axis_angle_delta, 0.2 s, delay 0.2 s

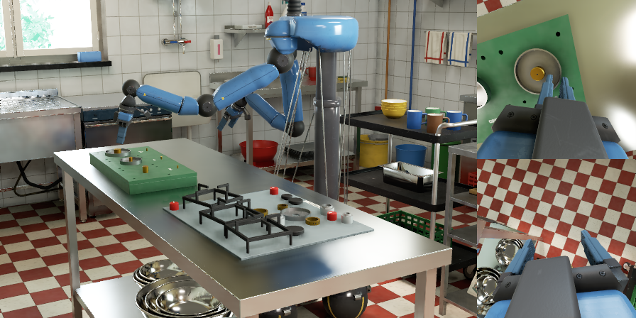R 398 -371 33, 51 -24 -83, -43 -90 0, 94. L 745 363 104, 25 3 -97, 12 -99 0, 17. Base. Camera -61 3015 650, 11 -97 -23, -99 -11 -1

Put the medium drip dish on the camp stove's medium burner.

right position: -0.2 0.3 0.2; rotation: -0.78 -0.63 -0.03 0.2
left position: -0.2 0.3 0.0; rotation: -0.83 -0.56 0.03 0.2
base: -3.8 5.5 0.2
